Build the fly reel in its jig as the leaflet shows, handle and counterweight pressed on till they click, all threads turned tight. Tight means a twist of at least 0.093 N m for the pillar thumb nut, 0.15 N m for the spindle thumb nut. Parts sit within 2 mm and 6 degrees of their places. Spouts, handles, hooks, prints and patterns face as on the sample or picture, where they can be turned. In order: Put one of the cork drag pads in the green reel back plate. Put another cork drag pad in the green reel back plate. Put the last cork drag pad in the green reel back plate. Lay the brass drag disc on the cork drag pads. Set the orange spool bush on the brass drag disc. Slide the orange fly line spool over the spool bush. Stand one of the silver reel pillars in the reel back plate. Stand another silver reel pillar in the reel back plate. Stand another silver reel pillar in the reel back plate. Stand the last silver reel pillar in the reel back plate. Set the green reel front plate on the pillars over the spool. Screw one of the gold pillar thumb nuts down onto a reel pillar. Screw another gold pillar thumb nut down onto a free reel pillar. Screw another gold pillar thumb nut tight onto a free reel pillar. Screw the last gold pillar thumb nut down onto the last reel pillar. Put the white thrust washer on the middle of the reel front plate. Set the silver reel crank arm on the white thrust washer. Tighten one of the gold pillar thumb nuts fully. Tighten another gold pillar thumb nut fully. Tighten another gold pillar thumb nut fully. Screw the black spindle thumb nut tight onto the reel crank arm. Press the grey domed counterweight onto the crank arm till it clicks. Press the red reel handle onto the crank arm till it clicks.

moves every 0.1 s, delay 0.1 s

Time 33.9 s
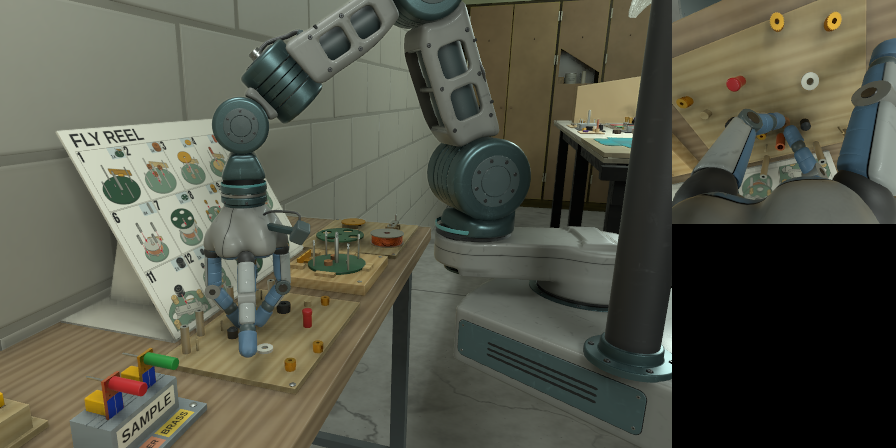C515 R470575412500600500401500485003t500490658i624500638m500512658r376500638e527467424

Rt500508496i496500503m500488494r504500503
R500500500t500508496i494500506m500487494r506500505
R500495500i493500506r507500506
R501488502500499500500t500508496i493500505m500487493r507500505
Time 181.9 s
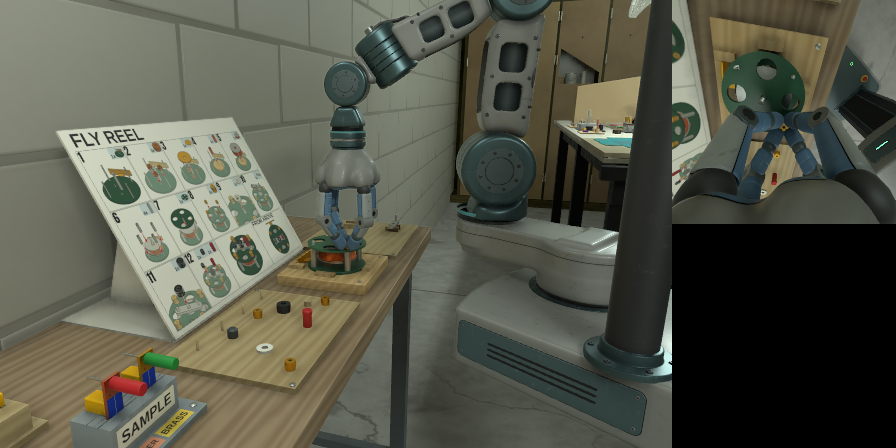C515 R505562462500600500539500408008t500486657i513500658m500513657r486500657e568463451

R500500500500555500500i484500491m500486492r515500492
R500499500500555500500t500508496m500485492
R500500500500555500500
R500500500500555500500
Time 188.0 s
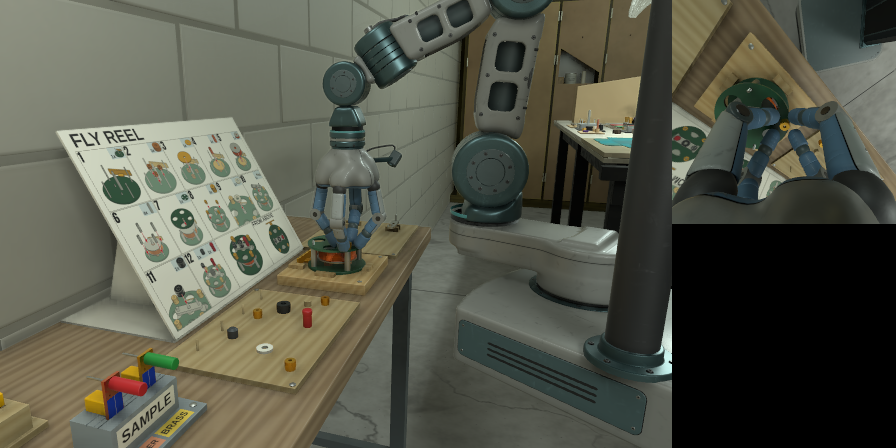C515 R505562462500600500489501401024t500479657i521500657m500522658r478500658e568463449

R500500500499446500500
R500500500500446500500
R500500500500450501500
R500500500500457501500
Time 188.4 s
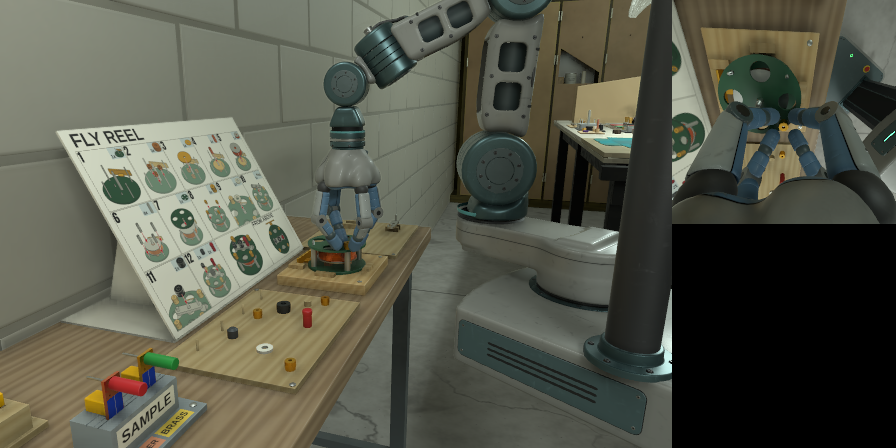C515 R505562462500600500563500422024t500479657i521500657m500522658r479500658e568463453

R500500500500471500500
R500499500500486500500
hold
hold
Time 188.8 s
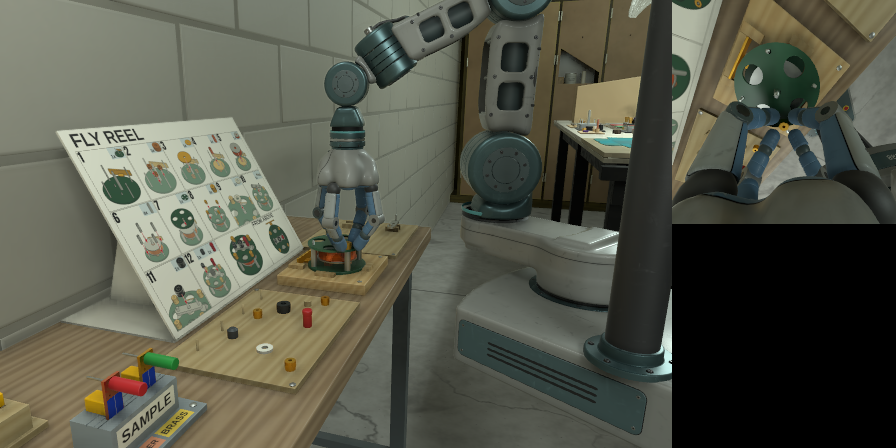C515 R505562462500600500586500449024t500479657i521500657m500522658r479500658e569463454

hold
Rt500505500i496500500m500495500r505500500
hold
Rt500505500m500495500r505500500
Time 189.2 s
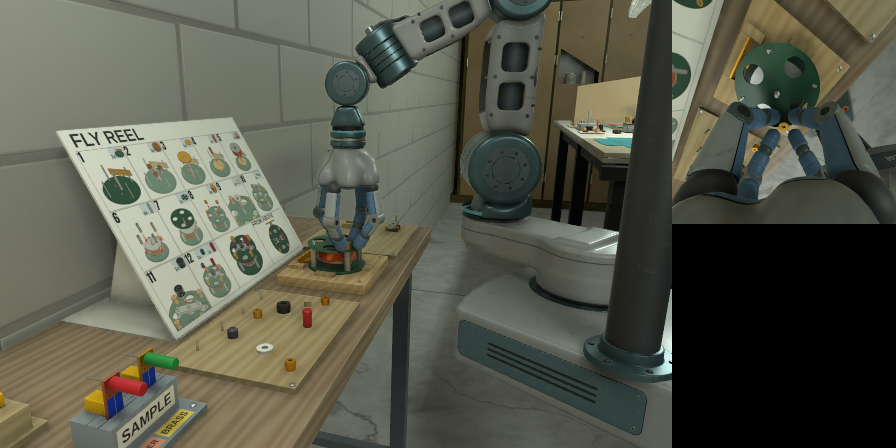C515 R505562462500600500586500449018t500482657i519500657m500519658r481500658e569463454

Rt500505500i496500500m500494500r505500500
Rt500505500i496500500m500494500r505500500
Rt500501500m500494500r506500500
Rt500499499i496500500m500499499r500500499
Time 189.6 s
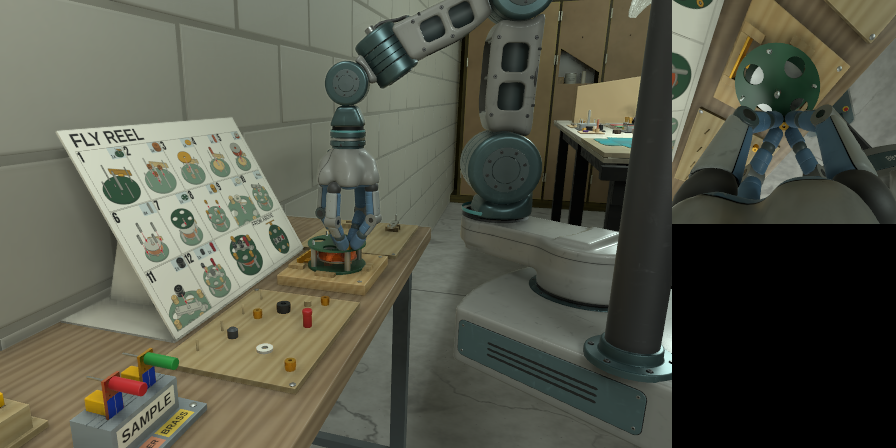C515 R505562462500600500586500449011t500485658i515500657m500515659r485500659e569463454

R500501500t500504498i498500499m500495497r505500497
Rt500508496i493500496m500490494r510500494
Rt500511495i488500493m500485492r516500492
R500500500500501500500t500508497i490500495m500487494r512500494
R500500500500503500500
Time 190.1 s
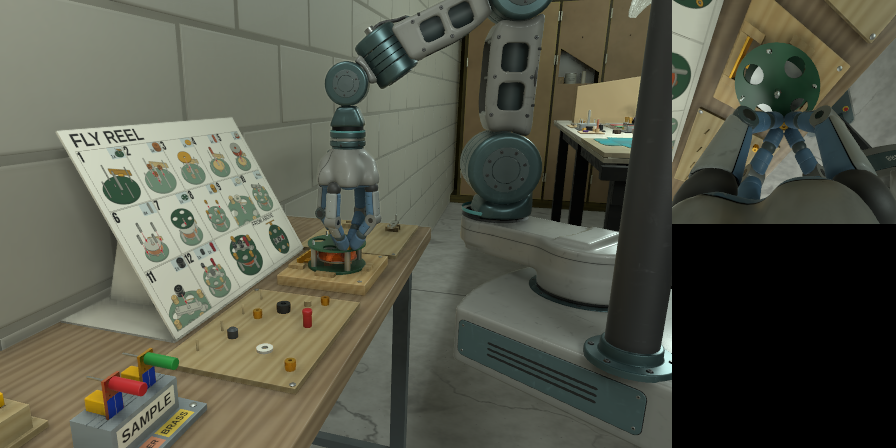C515 R505562462500600500586500449009t500486657i514500657m500514658r486500657e569463454

R500501500500504500500
R500503500
R500504500
Rt500509495i489500494m500485492r514500493
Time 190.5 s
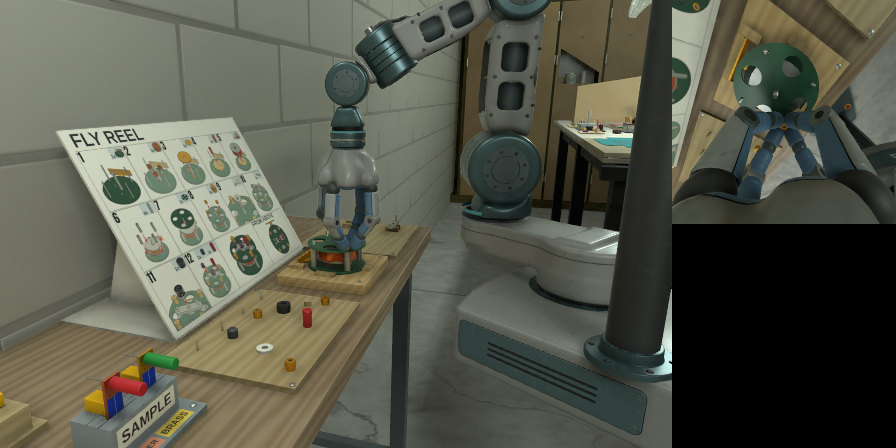C515 R505562462500600500584500445008t500486658i514500657m500514658r486500657e568463454

Rt500510495i487500493m500484491r515500492
Ri486500493m500483491r516500492
Rt500510495
Rt500516491i478500486m500474484r524500485
Rt500523485i468500477m500465474r534500476
Rt500524485i467500476m500464474r534500475
Rm500464473r534500475
R500503501500504500500
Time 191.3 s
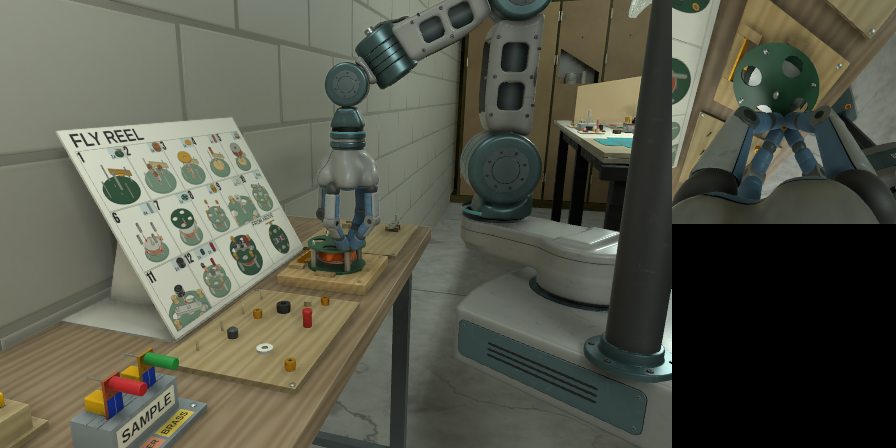C515 R505562462500600500584500445007t500487657i513500656m500513658r487500657e568463454

R500503501500511500500
R501503500500519500500
R500503500500526499500
R500503500500528499500
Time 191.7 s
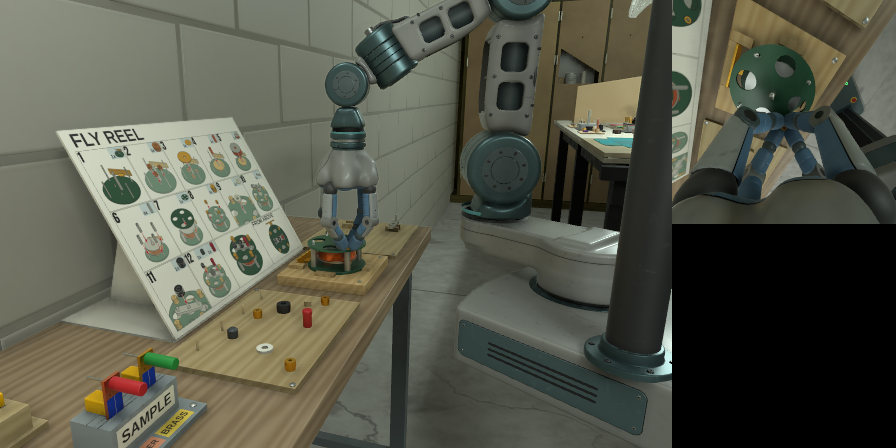C515 R505562462499600500571500430006t500488657i513500656m500513657r487500657e568463454

R500503500500526500500
R501503500500518500500
R500502500500509500500
hold
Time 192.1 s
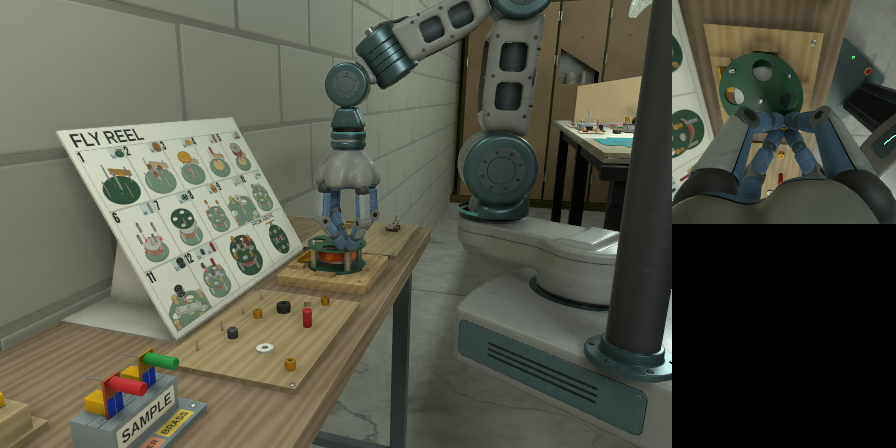C515 R505562462499600500547500411006t500488657i513500656m500513657r488500657e568463453

hold
hold
R500503500500507499500
R500503500500516499500
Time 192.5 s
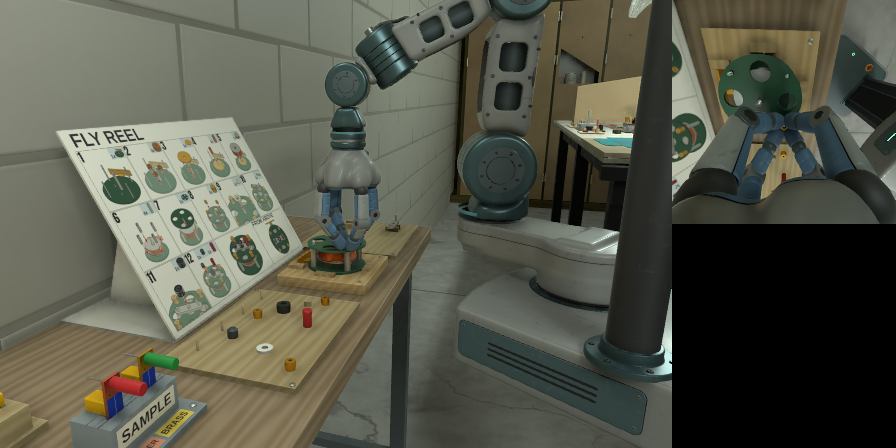C515 R505562462500600500543500410006t500488657i513500656m500513657r488500657e568463452

R500502500500525500500e498501492
R501502500500529500500
R500503500500528500500
R500503501500523499500
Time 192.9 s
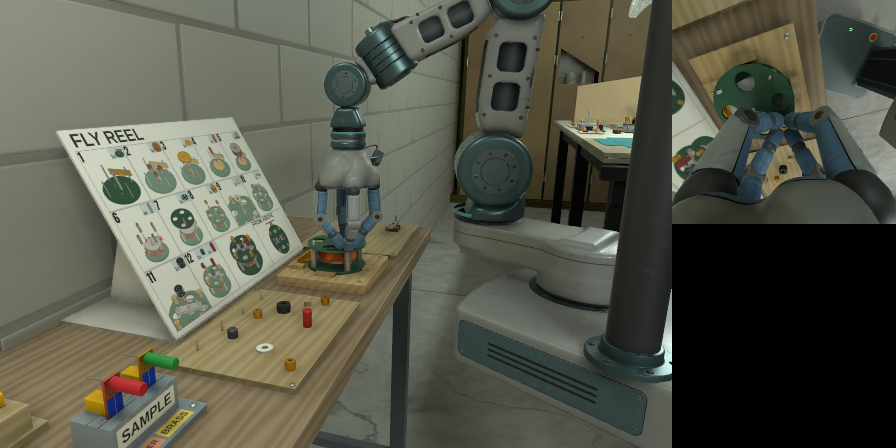C515 R505563462499600500507500400006t500488657i513500656m500513657r488500657e568463450

R500502500500514499500
hold
R500503500500502500500
hold
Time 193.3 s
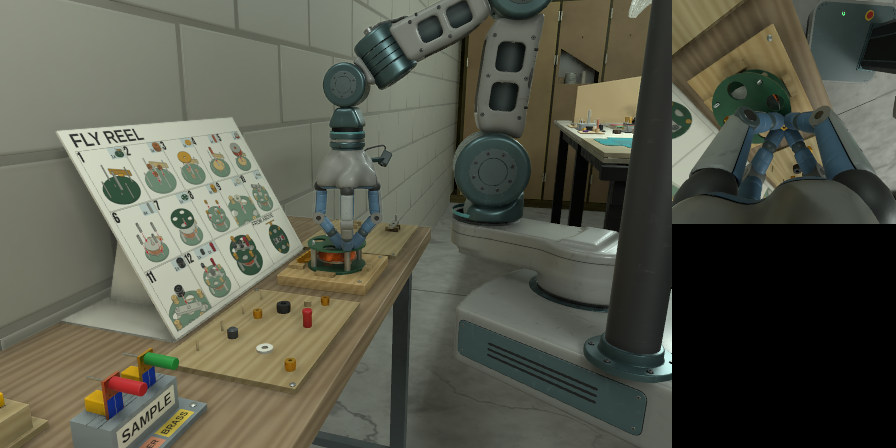C515 R505563462500600500495500400006t500488657i513500656m500513657r488500657e567463449

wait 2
Rt500519488i472500480m500469479r529500481
Rt500508496i487500493m500486493r513500493
Rt500499500i501500500m500501500r499500500
Rt500497500i503500500m500503500r497500500
Rt500495500i504500500m500505500r495500500
Rt500493500i507500500m500507499r492500500
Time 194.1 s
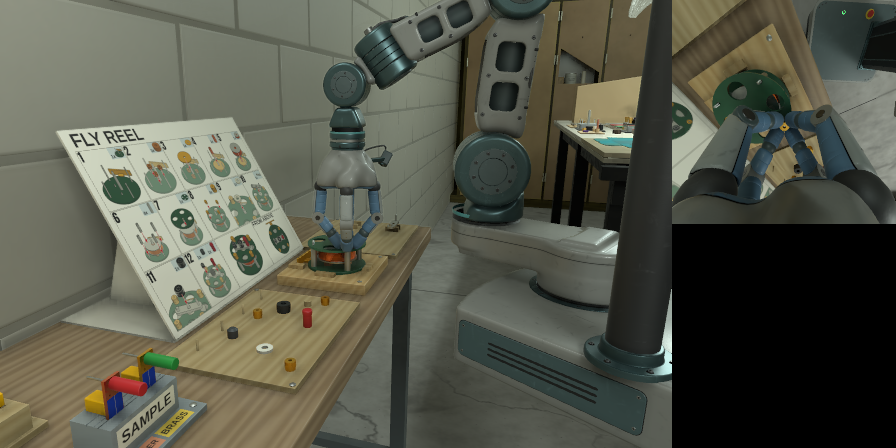C515 R505563462500600500495500400011t500485656i516500656m500516658r486500656e567463449

R501502500t500492501i509500501r491500501
Rt500491502i509500502m500504500r490500502
Rt500493502i508500502r492500502
R500498501t500494502i502500501
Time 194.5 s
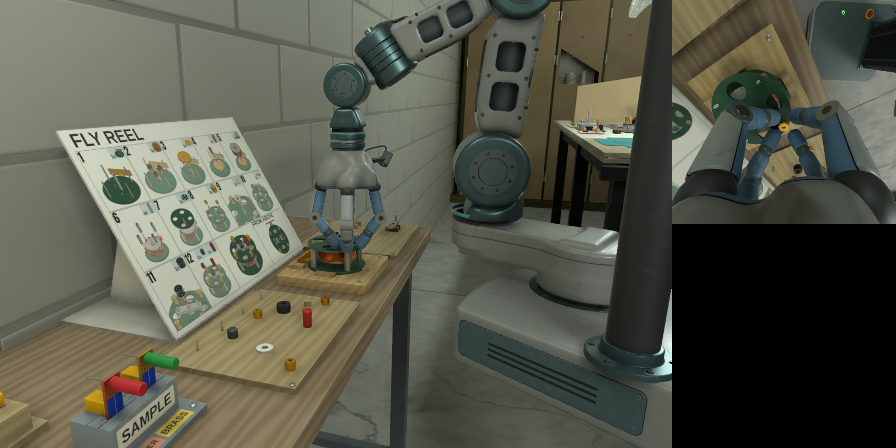C515 R505563461500600500495500400023t500479656i524500657m500521657r479500656e568463449

R500492500t500502499i493500497m500494497r504500498
R498485492t500510496i484500494m500486494r515500494
R496480480t500516492i477500488m500479488r524500488
R492485466t500498501i502500501m500502501r498500501
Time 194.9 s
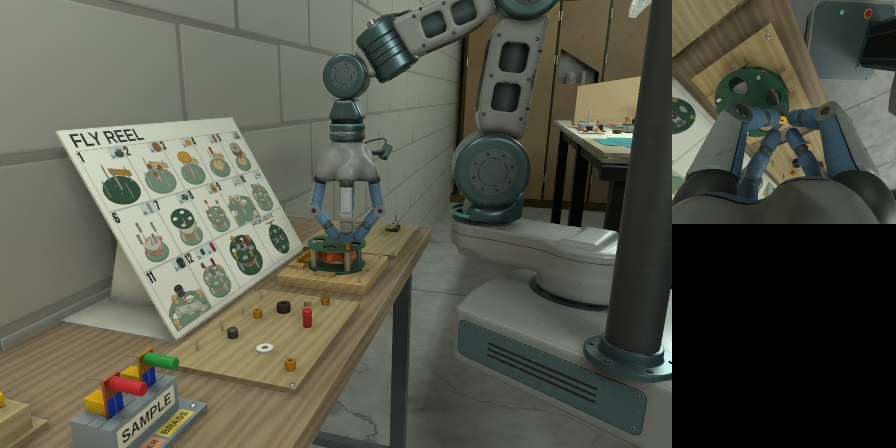C515 R504557458500600500495500400006t500485654i512500653m500511652r488500653e570464448

R489494455t500493504i509500505m500511505r490500505
R488499449500499500500
R488500448
R488500449r498500501
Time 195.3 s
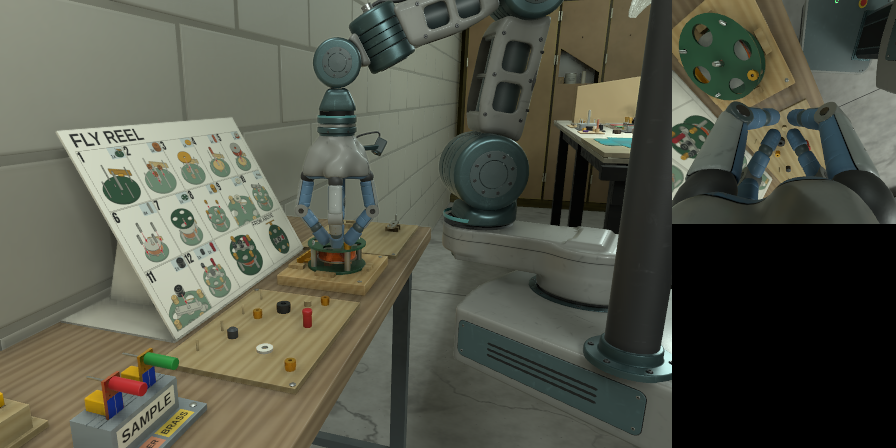C515 R499555438500600501495501400023t500479657i521500657m500520657r479500657e566464444

R487501449
R487501448499499500500
R488500448
R488501449
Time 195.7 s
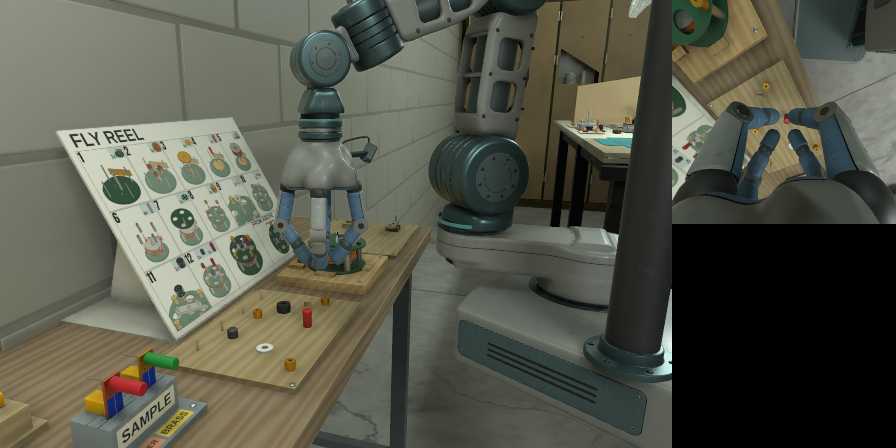C515 R494555416500600500496500400023t500479657i521500658m500521657r479500657e557463437

R488502449
R488506452500499500500
R489510455
R491515462
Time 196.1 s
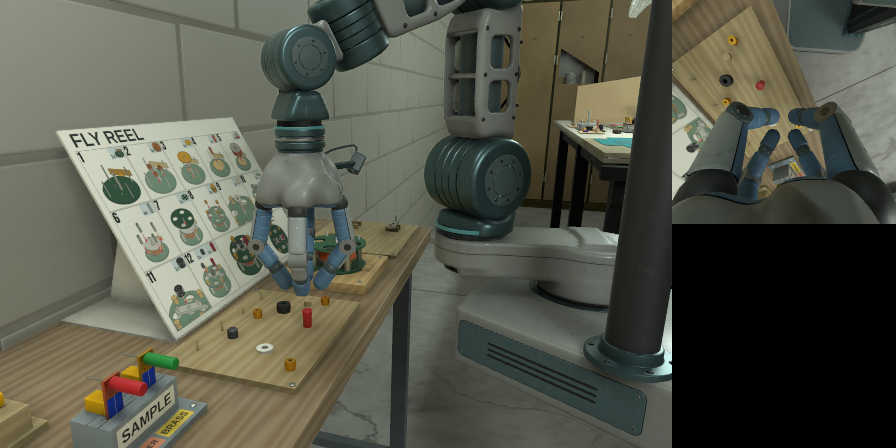C515 R488558395500600501497501400023t500479657i521500658m500521657r479500657e546463426

R493518470
R496518481
R498516490
R499510496
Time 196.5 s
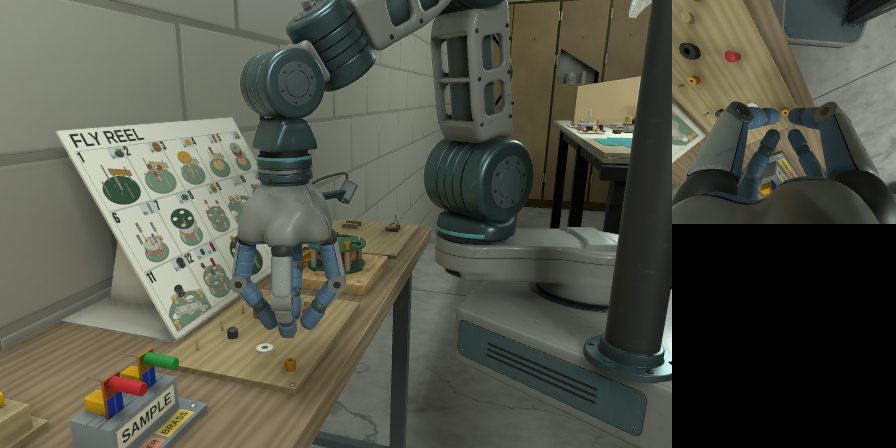C515 R486565386500600501497501400023t500479657i521500658m500521657r479500657e539464419

R500504499
hold
hold
R500506501
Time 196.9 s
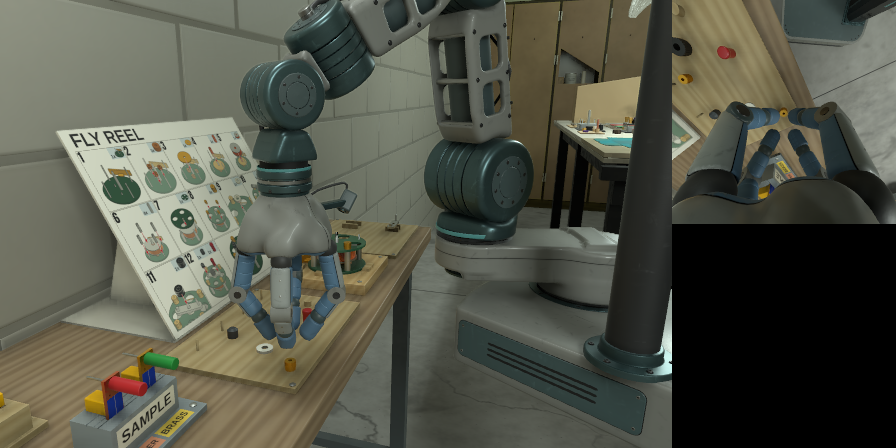C515 R486566385500600500497500400023t500479657i521500658m500521657r479500657e539465418

R500514500
R500520500
R500522500
R500517501
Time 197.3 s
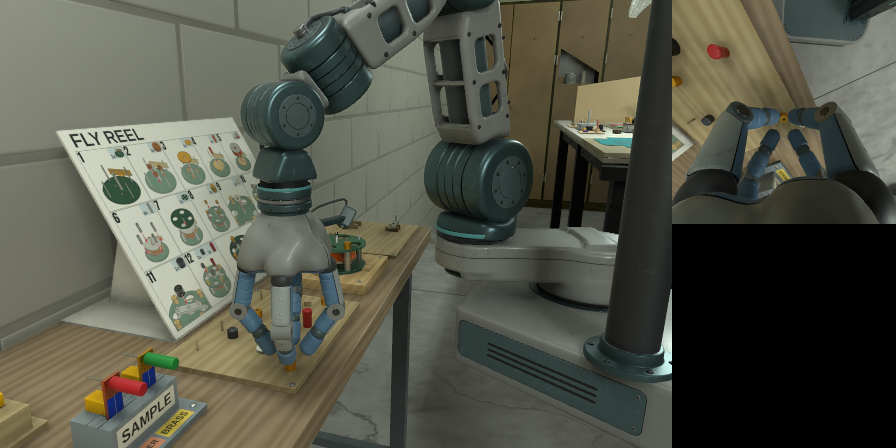C515 R486574385500600500497500400023t500479657i521500658m500521657r479500657e535466416

R501511501
hold
hold
hold
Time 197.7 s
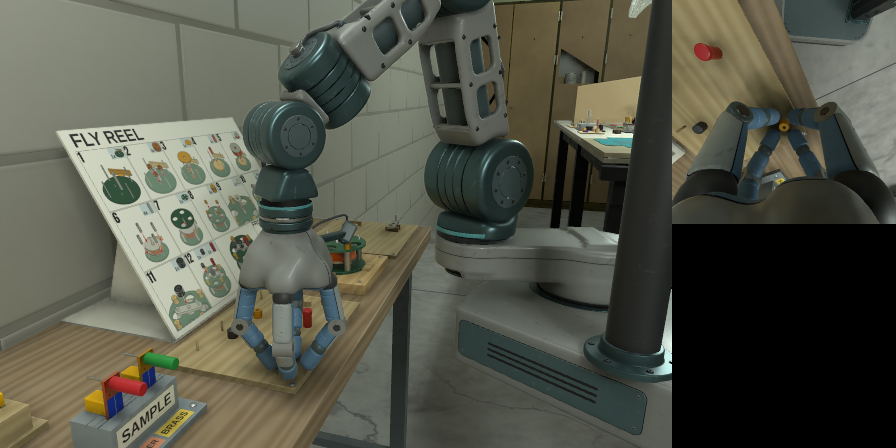C515 R486577386500600500497500400023t500479657i521500657m500521657r479500657e534466415

Rt500505500i495500500m500496500r505500500
hold
Rt500505500m500495500
Rt500505500i495500500m500495500r505500500
Rt500505500i495500500m500495500r505500500
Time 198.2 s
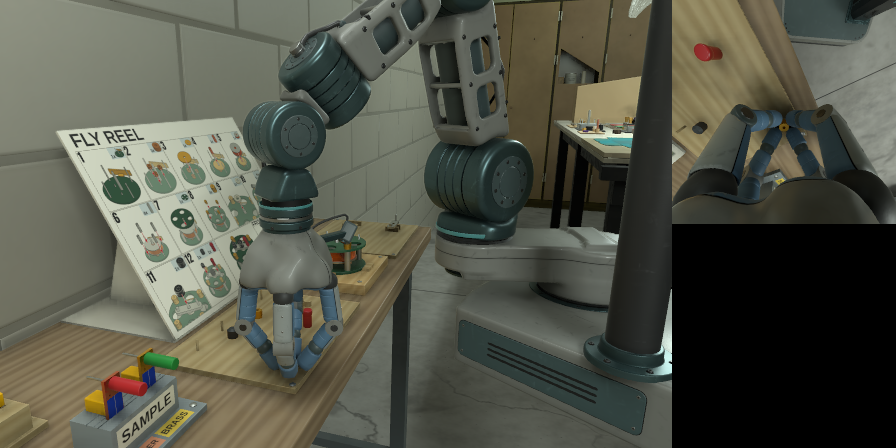C515 R486577386500600500497500400013t500484657i516500657m500517657r484500657e534466415

Rt500505500i495500500m500495500r505500500
Rt500501499i498500499m500498499r502500499
Rt500504497i493500496m500493496r507500496
Rt500507495i489500493m500488493r511500493
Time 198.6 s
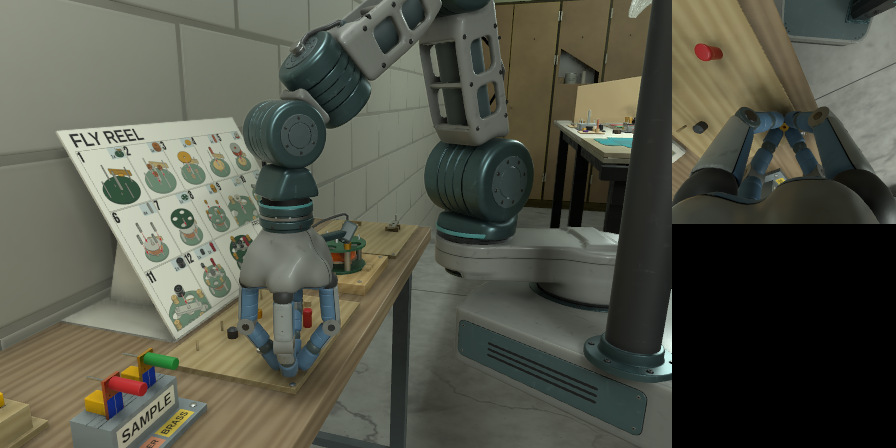C515 R486576385500600500497500400010t500486658i514500658m500515658r485500658e534466415

R500502500t500508496i488500493r512500493
R500498500
R500493500
R500483504500499500500
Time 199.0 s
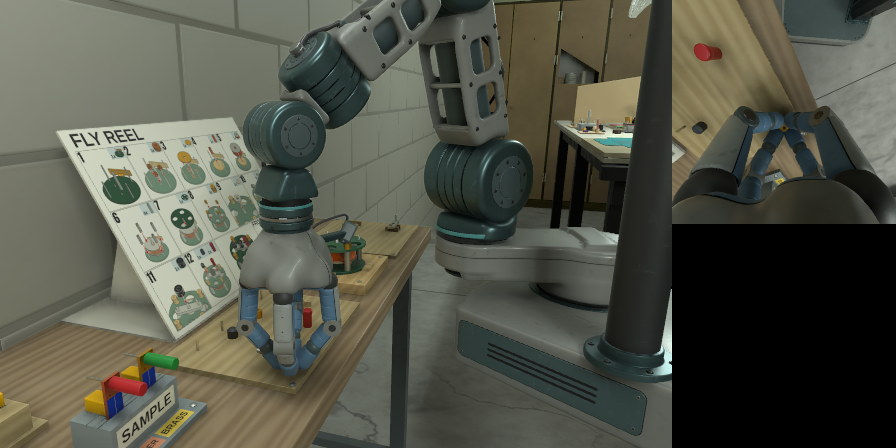C515 R486576385500600500497500400008t500487657i513500657m500514657r486500657e534466416

R500472511500496500500
R501467523500493500500
R501469536500489500500
R501475544500486500500
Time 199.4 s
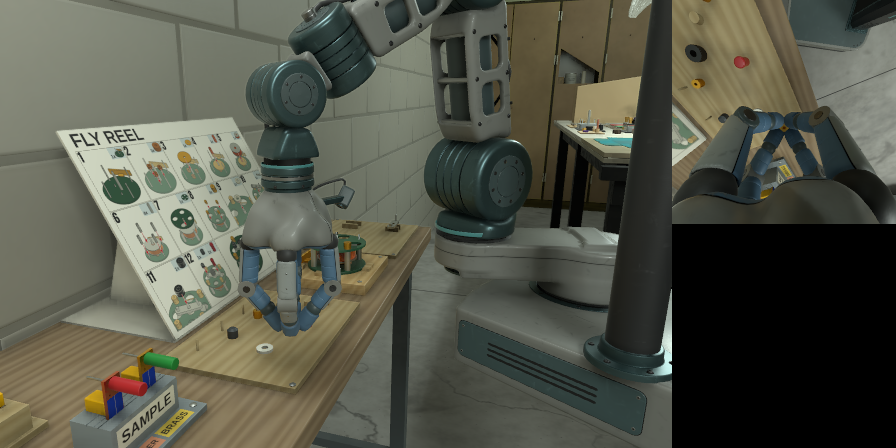C515 R487563394499600500507500400008t500487657i513500657m500514657r486500657e543464425

R502482549500485499500
R502488551500484499500
R502492553500483500500
R502496553501483500500
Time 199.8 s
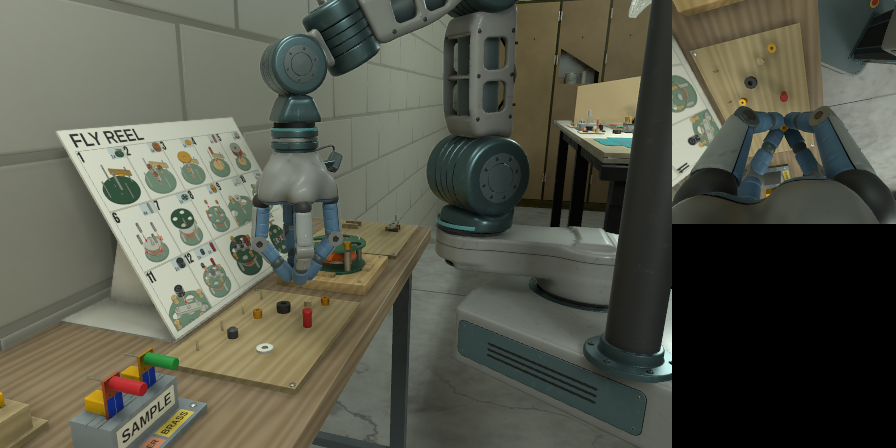C515 R487557416500600499530499405008t500487657i513500657m500514657r486500657e551463436

R502498553501483500500
R502500552501483500500
R502500553500484500500
R502500553500484500500
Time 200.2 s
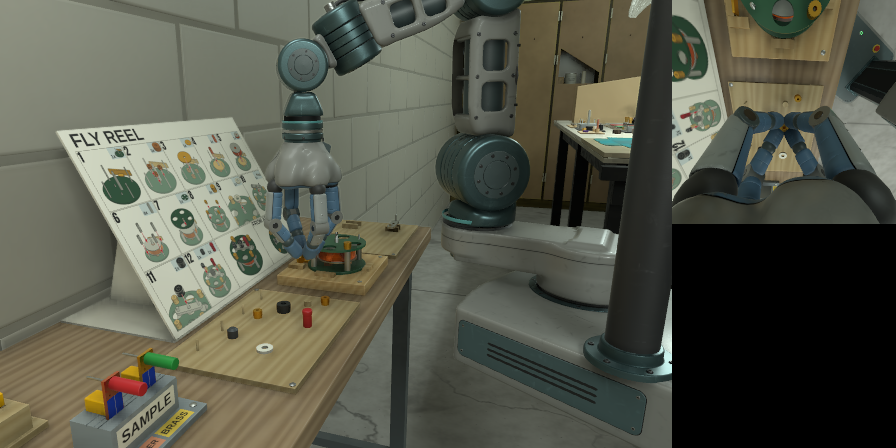C515 R489557438500600499553499415008t500487657i513500657m500514657r486500657e555463445

R501500553501483500500
R501500550501483500500
R502500546500485500500
R502500538500488500500
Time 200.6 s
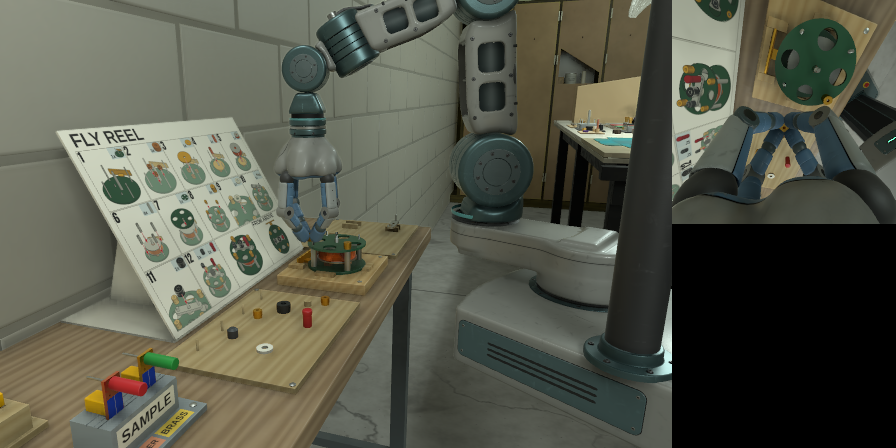C515 R489557460501600499571499430008t500487657i513500657m500514657r486500657e555464452

R501500527501492501500
R500500514501495501500
R500499505
hold
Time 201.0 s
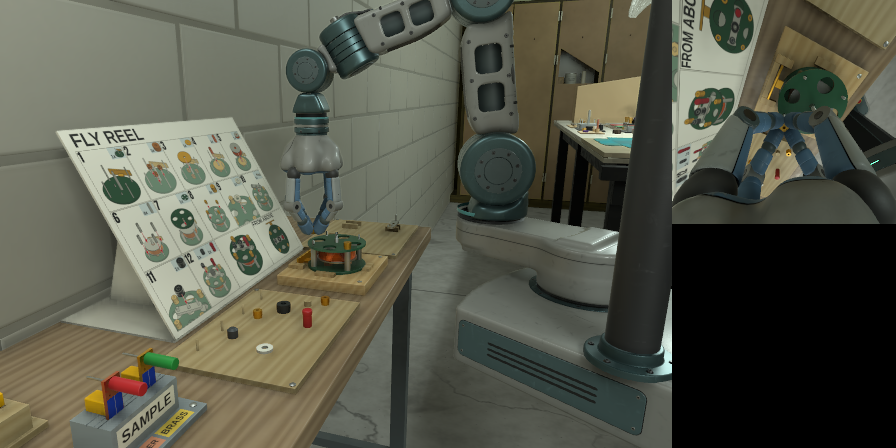C515 R490557467500600500577500436008t500487657i513500657m500514657r486500657e555464455

R500500500
hold
R500503500
R500508500
R500510500
